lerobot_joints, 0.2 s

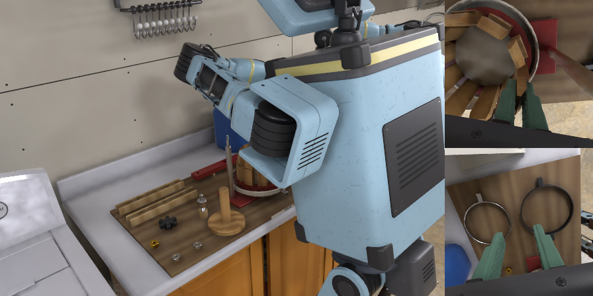R joints 131 72 -112 113 -80 91 -52, 397 -386 259, -1 1 -100, -100 -2 1, 38. L joints 119 -1 -111 102 -78 66 79, 339 -69 160, 0 -1 -100, -31 -95 0, 10. Torso joints 495. Base. Camera -461 747 679, 73 -54 -42, -62 -78 -8
{"right_j1.pos": 131.2, "right_j2.pos": 71.9, "right_j3.pos": -111.9, "right_j4.pos": 112.9, "right_j5.pos": -79.7, "right_j6.pos": 91.5, "right_j7.pos": -51.6, "right_grip.pos": 35, "left_j1.pos": 119.3, "left_j2.pos": -1.1, "left_j3.pos": -111.2, "left_j4.pos": 102.0, "left_j5.pos": -77.6, "left_j6.pos": 66.0, "left_j7.pos": 79.4, "left_grip.pos": 9, "t1.pos": 495.4, "forward.pos": 0.0, "left.pos": 0.0, "turn_left.pos": 0.0}

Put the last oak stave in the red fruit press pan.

{"right_j1.pos": 131.2, "right_j2.pos": 71.9, "right_j3.pos": -111.9, "right_j4.pos": 112.9, "right_j5.pos": -79.7, "right_j6.pos": 91.5, "right_j7.pos": -51.6, "right_grip.pos": 35, "left_j1.pos": 118.6, "left_j2.pos": -1.1, "left_j3.pos": -111.7, "left_j4.pos": 102.1, "left_j5.pos": -78.5, "left_j6.pos": 65.1, "left_j7.pos": 79.7, "left_grip.pos": 0, "t1.pos": 495.4, "forward.pos": -0.2, "left.pos": -0.1, "turn_left.pos": 0.0}
